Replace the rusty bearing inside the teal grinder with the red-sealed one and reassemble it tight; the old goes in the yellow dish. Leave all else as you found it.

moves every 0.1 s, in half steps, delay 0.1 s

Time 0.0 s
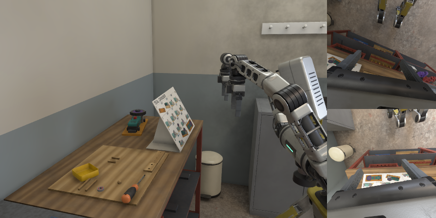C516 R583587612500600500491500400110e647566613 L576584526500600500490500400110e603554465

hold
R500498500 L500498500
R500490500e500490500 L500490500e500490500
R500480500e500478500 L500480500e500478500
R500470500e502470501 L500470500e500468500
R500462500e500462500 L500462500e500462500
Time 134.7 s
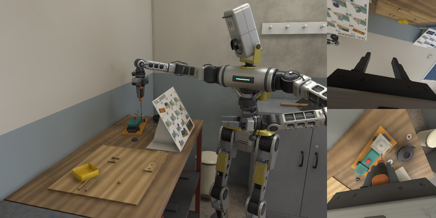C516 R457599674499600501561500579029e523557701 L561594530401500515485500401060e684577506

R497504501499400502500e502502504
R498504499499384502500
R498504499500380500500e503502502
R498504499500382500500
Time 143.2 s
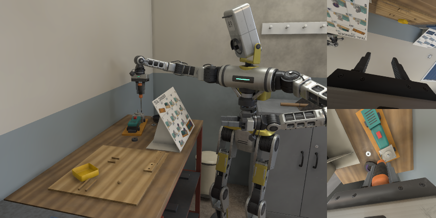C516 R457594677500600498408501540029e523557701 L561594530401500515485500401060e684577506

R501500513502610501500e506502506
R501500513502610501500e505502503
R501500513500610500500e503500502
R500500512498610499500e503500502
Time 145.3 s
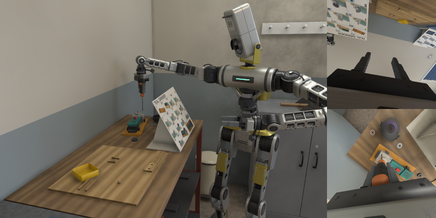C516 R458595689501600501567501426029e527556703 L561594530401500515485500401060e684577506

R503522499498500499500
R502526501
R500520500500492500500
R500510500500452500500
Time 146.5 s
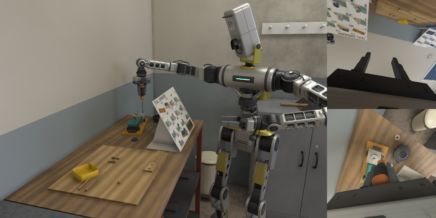C516 R458600689499600501578500562029e528556704 L562594530401500515485500401060e684577506

R498506499498384499500e502504501
R498506499500382500500
R498506499500382500500
R498506499497384501500e502504501
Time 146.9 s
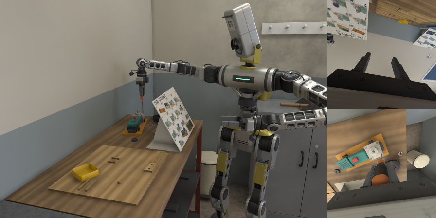C516 R459600689499600500503500600029e529556704 L562594530401500515485500401060e684577506

R498506499498384499500
R498506499498384499500
R498506499497384501500e502500501
R500506500497384501500
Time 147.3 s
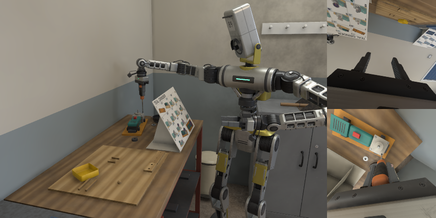C516 R459600689500600499427500568029e528556704 L562594530401500515485500401060e684577506

R498506499498384499500e498504499
R498506499498384499500
R498506499498384499500
R500506500497384501500e502504501
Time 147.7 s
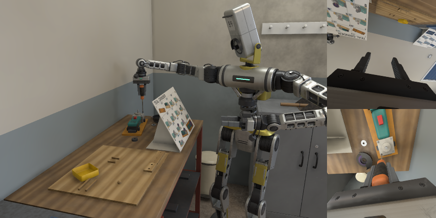C516 R459600689501600499401501489029e528556704 L562594530401500515485500401060e684577506

R500506500497382501500
R498506499498382499500
R498506499500392500500e500500500
R498506499500432500500
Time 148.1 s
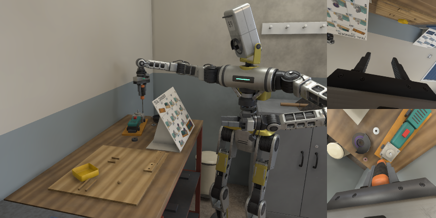C516 R459600689502600500443501417029e527556704 L562594530401500515485500401060e684577506

R500506500
R500506500498496499500
hold
hold
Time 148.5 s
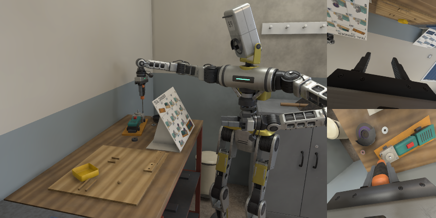C516 R459600689501600500461501408029e527556704 L562594530401500515485500401060e684577506

R498496499
R498488499498508499500
R500486500500548500500
R501492498500592500500e502504501
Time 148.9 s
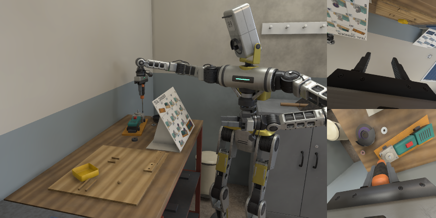C516 R458598689502600499455500411029e527556703 L561594530401500515485500401060e684577506

R500498500500612500500e502506501
R498500499500616500500
R500500500500618500500
R500500500500618500500e503502502
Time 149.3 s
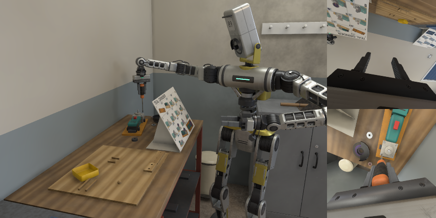C516 R458598688501600498401501483029e527556704 L561594530401500515485500401060e684577506

R500500500500618500500
R500500500500616500500e499504502
R500498500500616500500
R500500500500618500500
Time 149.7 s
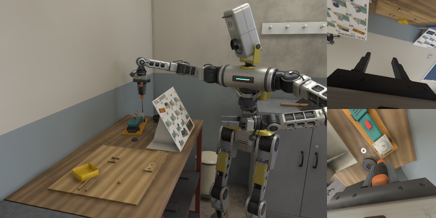C516 R458598689499600498424501565029e528556704 L561594530401500515485500401060e684577506

R500500500500618500500e503502502
R500500500501618498500
R499500502501618498500e498504499
R500500500500616500500
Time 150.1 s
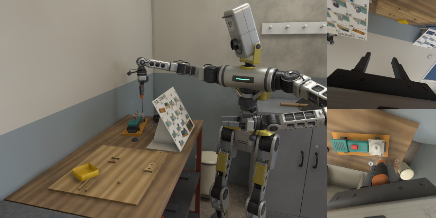C516 R458598689499600499490501600029e528556704 L561594530401500515485500401060e684577506

R500500500500616500500
R502498501500618500500e497504501
R500498500500618500500
R500500500501618498500
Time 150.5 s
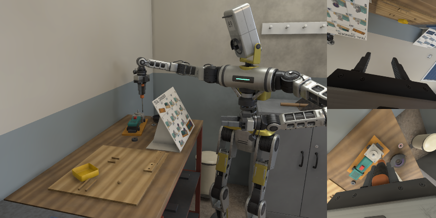C516 R458598689499600500577501563029e528557704 L561594530401500515485500401060e684577506

R500500500501618498500e497500498
R500500500500618500500
R500500500500616500500
R500500500500608500500e500504500
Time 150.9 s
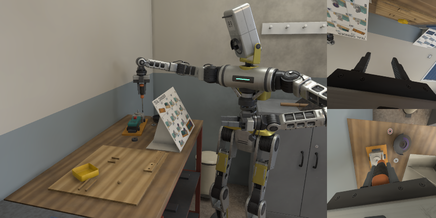C516 R458598689500600501600500492029e528557704 L561594530401500515485500401060e684577506

R500508500500568500500
R500516500500518500500
R500514500500456500500
R500506500500408500500
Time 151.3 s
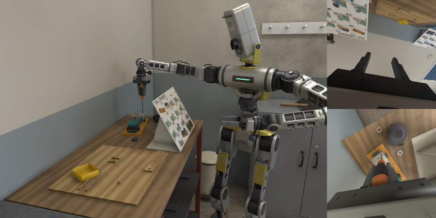C516 R458600689501600501594500465029e527557704 L561594530401500515485500401060e684577506

R500504500500386500500e505500503
R500504500500382500500
R500504500500380500500e505502503
R497504501498380499500
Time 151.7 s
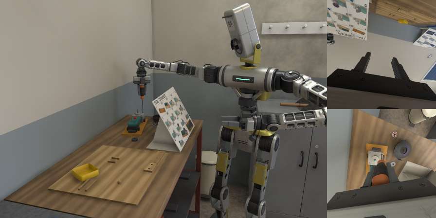C516 R459600689499600501588500548029e528557704 L561594530401500515485500401060e684577506

R497504501498382499500e502504501
R498504499499382502500
R500504500499380502500
R498504499499380502500e499502502
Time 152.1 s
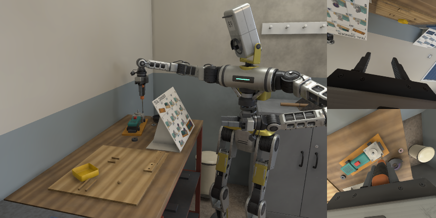C516 R459599689499600500530500595029e528557704 L562594530401500515485500401060e684577506

R498504499500380500500
R498504499498380499500
R500504500497380501500e503502502
R500504500497380501500
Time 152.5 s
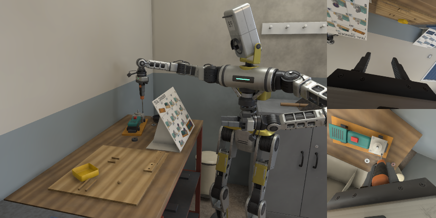C516 R459599689500600499437500578029e528556704 L561594530401500515485500401060e684577506

R498504499497382501500
R498504499500382500500e498502499
R499504497500380500500
R498504499498380499500
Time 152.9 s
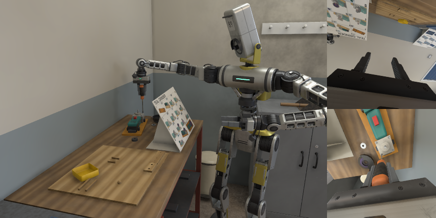C516 R459599689500600499401501513029e528556704 L561594530401500515485501401060e684577506

R500504500497380501500e497504501
R500504500497380501500
R500504500498380499500
R498504499498388499500
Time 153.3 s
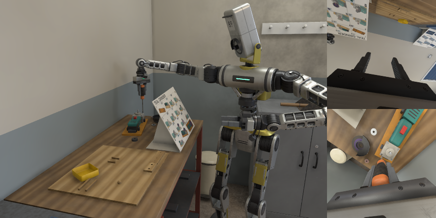C516 R459599689501600499427500432029e528556704 L562594530401500515485500401060e684577506

R500504500498430499500e500504500
R500504500498474499500
hold
R500504500500498500500
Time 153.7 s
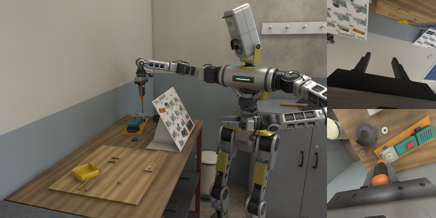C516 R459599689502600500461500408029e527556704 L561594530401500515485501401060e684577506

hold
R500504500
R500502500
R500494500
R500488500498508499500
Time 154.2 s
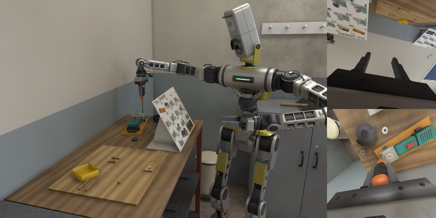C516 R459599689502600500462501408029e527556704 L561594530401500515485500401060e684577506

R500488500500548500500
R498494499500592500500
R498498499500612500500e502504501
R500500500500616500500
